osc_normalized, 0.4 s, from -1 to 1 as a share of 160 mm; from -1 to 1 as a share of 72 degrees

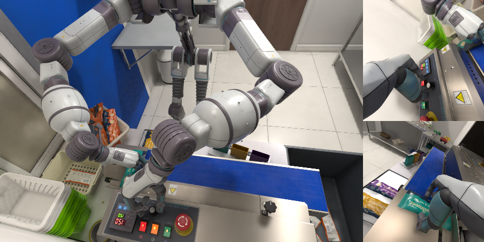R 733 12 153, -12 -7 -99, -12 99 -6, 34, tips 23 20 140, 24 93 138, 9 56 78. L 903 210 322, 38 21 -90, -49 87 0, 19, tips 22 -30 153, 22 -86 155, 9 -55 92. Base. Camera 985 414 916, -55 -29 -79, -32 94 -12

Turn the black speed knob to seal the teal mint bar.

[0.000, 0.000, 0.000, 0.000, 0.000, 0.000, 0.69, 0.000, 0.000, 0.000, 0.000, 0.000, 0.000, 0.000, 0.000, 0.000, -0.020, 0.000, -0.100, -0.007, -0.002, -0.067, 0.68, 0.000, 0.000, 0.000, 0.000, 0.000, 0.000, 0.000, 0.000, 0.000, 0.000, 0.000, 0.000]
